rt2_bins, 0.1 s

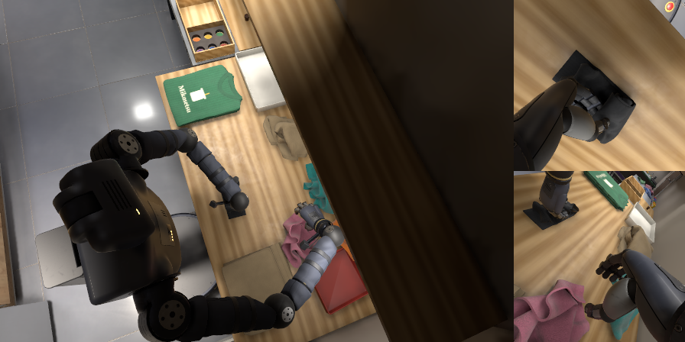R 590 -110 913, 0 0 -100, -9 100 0, 55, tips 15 12 124, 21 81 125, 4 82 125, -12 82 122, -28 84 109. L 378 133 804, 19 79 -59, 14 57 81, 11, tips 18 -36 124, 20 -62 125, 4 -61 125, -13 -61 122, -28 -62 109. Base. Camera 258 -191 2136, 18 27 -95, 92 -38 7

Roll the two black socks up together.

0 128 128 128 128 128 128 108 128 128 128 128 128 128 128 128 128 128 128 128 128 128 128 127 126 129 128 128 128 179 127 136 128 129 122 128 128 121 128 127 123 128 128 123 128 128 128 128
